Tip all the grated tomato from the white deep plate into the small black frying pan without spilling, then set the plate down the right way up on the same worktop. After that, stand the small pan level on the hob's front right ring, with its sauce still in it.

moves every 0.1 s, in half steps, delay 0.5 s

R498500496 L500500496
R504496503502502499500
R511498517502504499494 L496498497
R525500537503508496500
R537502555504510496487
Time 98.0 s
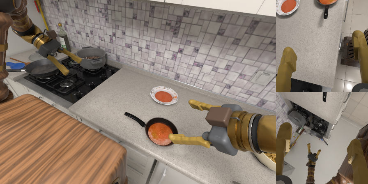C539 R535567305458565563444536426100e577574209 L434573378575565490488498401100e426502323

R553506574507514492500
R564510591508518489482
R574516602511520486500
R576524607510518484493
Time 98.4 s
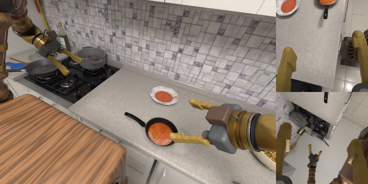C539 R536567308459565565442537427100e578573209 L434573378575566490488498401100e427502322

R576532607511516481500
R574538608512516479493
R571546605511512477500
R568554605511510472492
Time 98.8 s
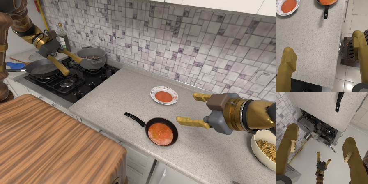C539 R546569323469564570438542434081e580566215 L434573378575565490489498401100e426502322

R562562601510506470500
R557570599511502468493
R548578597511498468500
R538586593510494466492
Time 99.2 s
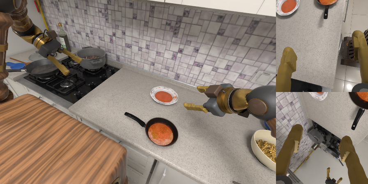C539 R559575341482563576438553442067e582559224 L434573378575565490489498401100e426502322

R526594588507490465500e502506624
R513602583507484465492e498516626
R500608576507478465500e495526623
R489614571505474466493e491534621
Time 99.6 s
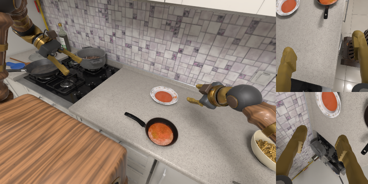C539 R569587359493561579448566446053e583555237 L434573378575565490489498401100e426502322

R475618562505472466500e488546618
R463622555504468469493e484556615
R455624545504468471500e481564608
R453622539504470476500
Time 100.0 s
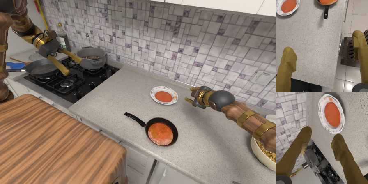C539 R573603374498558581466576445037e583556252 L434573378575565490489498401100e426502322

R455614531502474481500
R461602524502480486500
R471582517500486491500
R478564509
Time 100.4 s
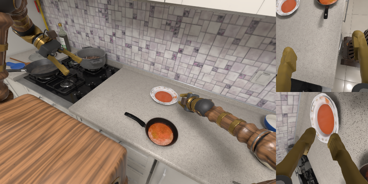C539 R570620384495557582488581443024e582561262 L434573378575566490489498401100e427502322

R487540504
R488522499
hold
hold
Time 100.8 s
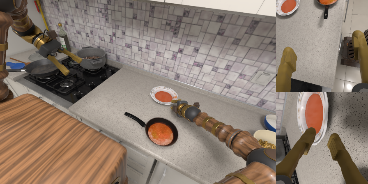C539 R564638390490556582505583444024e580573273 L434573378575566490489498401100e426502323

hold
hold
R491504491
R490504489
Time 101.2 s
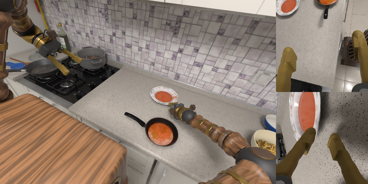C539 R563644392489556582507583444024e579578276 L434573378575565490488498401100e426502323

hold
hold
hold
R487506502
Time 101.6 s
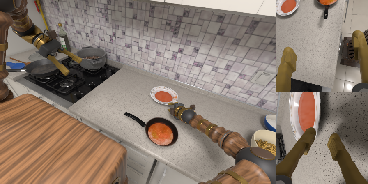C539 R563644392489556582507583444024e579578276 L434573378575565490488498401100e426502323

R485510514
R481518530
R480522541
R481524547
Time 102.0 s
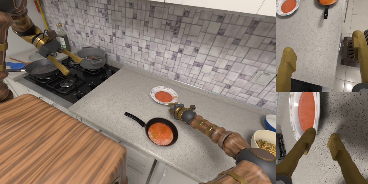C539 R563644392489556582507583444024e579579276 L434573378575565490488498401100e426502323

R482522549
R484518544498500501500
R485514537
R488508524
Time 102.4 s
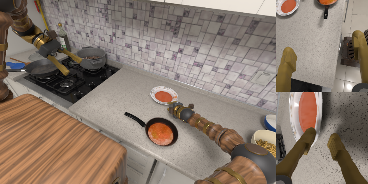C539 R561646397489557582507582444024e576579282 L434573378575565490488498401100e426502323

R488506513
hold
R489506492
hold
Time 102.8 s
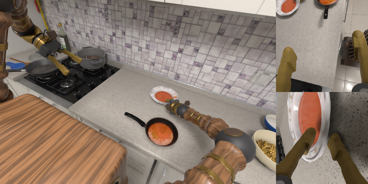C539 R560649406488557581507582444024e571578290 L434573378575566490489498401100e427502322

R488506486500502500476
R490506485
hold
hold
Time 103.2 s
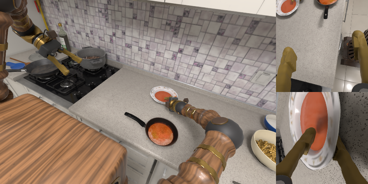C539 R560649410488557581507582444024e565575298 L434573378575566490488498401100e426502323

hold
hold
hold
R490498485503500501500
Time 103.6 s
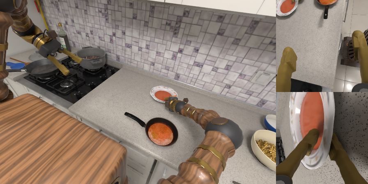C539 R560649410489557581508582444006e565576298 L434573378575565490488498401100e426502323

R490492485505500502500
R491480487508500503500
R491468487510502502500
R492458488510502502500
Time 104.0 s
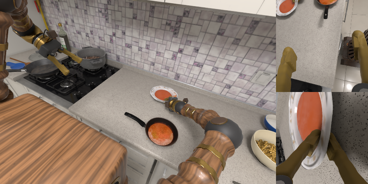C539 R560649410489557581508582443005e565575298 L434573378575565490488498401100e426502323

R491454487
R492458488507500501500
R489466487
R492480488
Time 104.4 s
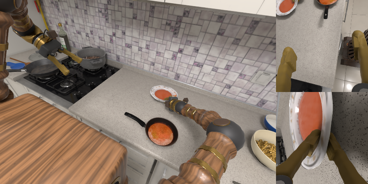C539 R559647410488556582507583445005e566576297 L434573378575565490488498401100e426502323

hold
R492500488
hold
hold
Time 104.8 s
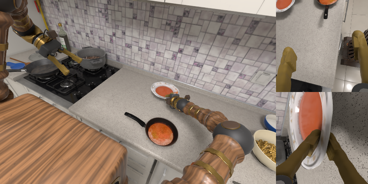C539 R559639410488553584507585448005e569573293 L434573378575565490488498401100e426502323

R492502488504502503500
hold
hold
R491502487503500501500
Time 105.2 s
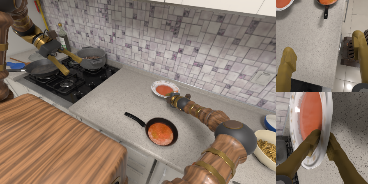C539 R559638410488552584507585448005e569573293 L434573378575565490488498401100e426502323

hold
hold
hold
hold
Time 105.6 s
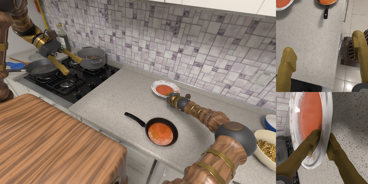C539 R560638410488552585506586449005e570573292 L434573378575565490488498401100e426502323

hold
R495502480503496501500
R499500471503494501500
R507498456502488499500
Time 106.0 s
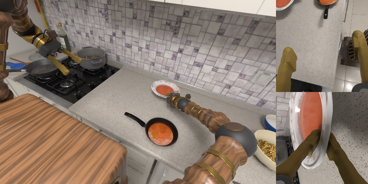C539 R560638410488552585506586449005e570574292 L434573378575565490488498401100e426502323

R513494446504484498500
R520492432504478498500
R524492419503472501500e487456511
R528490403503466501500e490458507
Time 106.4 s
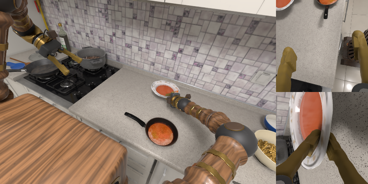C539 R560638409487551585507586449005e570573292 L434573378575565490488498401100e426502323

R534490394502460499500e496472500
R536488388502458499500e501486493
R537492383500456500500e506504490
R535492382500456500500e509516491
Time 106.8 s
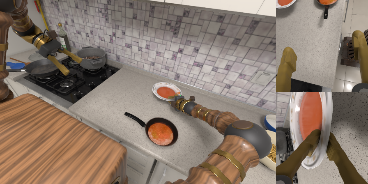C539 R563637402478551583513586451005e572568289 L434573378575565490488498401100e426502323

R536494384500458500500e509524491
R532494390502460499500e507530501
R530494400502464499500e507536501
R524494414500468500500
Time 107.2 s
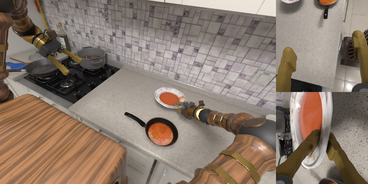C539 R568636385460550576524587456005e573559284 L434573378575565490488498401100e426502322

R521494427500474500500
R513494442500480500500
R509496455501486502500
R504496471501492502500
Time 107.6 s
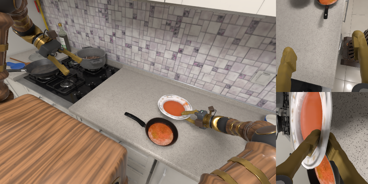C539 R575635365441550563535586464006e577557277 L434573378575565490488498401100e426502322

hold
hold
hold
hold
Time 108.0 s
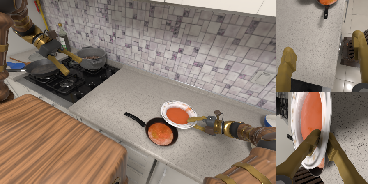C539 R579635355433551554540586469006e578558274 L434573378575565490488498401100e426502322

hold
hold
hold
hold
